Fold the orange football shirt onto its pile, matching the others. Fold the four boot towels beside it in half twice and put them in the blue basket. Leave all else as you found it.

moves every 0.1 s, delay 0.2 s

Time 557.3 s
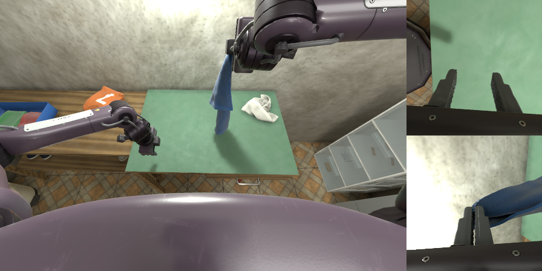C560 R525561365501547588499588453003e594507290 L443660325500599514501486599046e384565278 E500560

hold
hold
hold
hold
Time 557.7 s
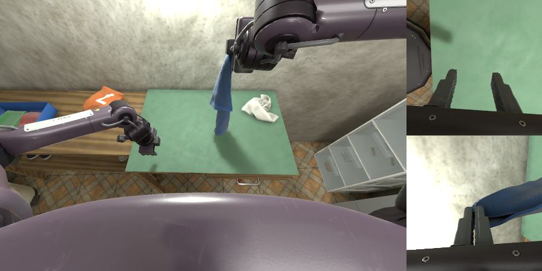C560 R525561365501547588499588453003e594507290 L443660325500599514501486599046e384565278 E500560

hold
hold
hold
hold
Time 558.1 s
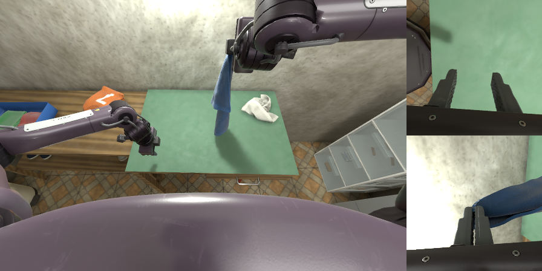C560 R525561365501547588499588453003e594507290 L443660325500599514501486599046e384565278 E500560

hold
hold
hold
hold
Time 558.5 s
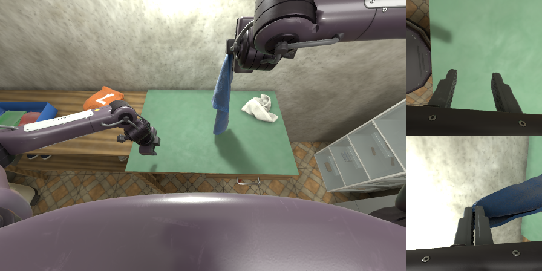C560 R525561365501547588499588453003e594507290 L443660325500599514501486599046e384565278 E500560

hold
hold
hold
hold
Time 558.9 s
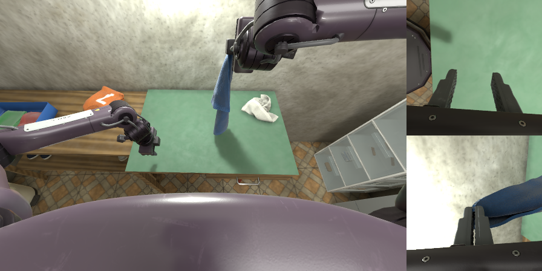C560 R525561365501547588499588453003e594507290 L443660325500599514501486599046e384565278 E500560

hold
hold
hold
hold
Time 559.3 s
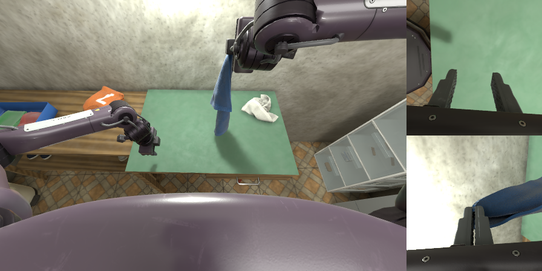C560 R525561365501547588499588453003e594507290 L443660325500599514501486599046e384565278 E500560

hold
hold
hold
hold
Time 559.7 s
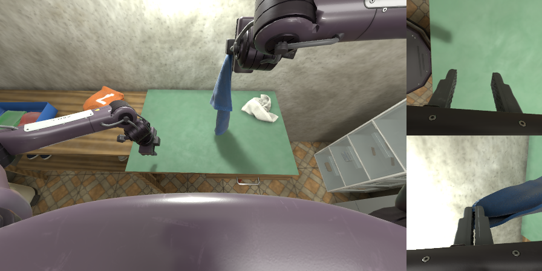C560 R525561365501547588499588453003e594507290 L443660325500599514501486599046e384565278 E500560

hold
hold
hold
hold
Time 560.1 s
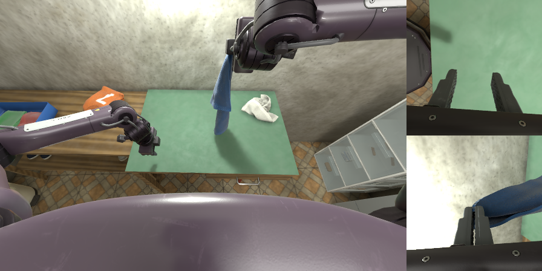C560 R525561365501547588499588453003e594507290 L443660325500599514501486599046e384565278 E500560

hold
hold
hold
hold
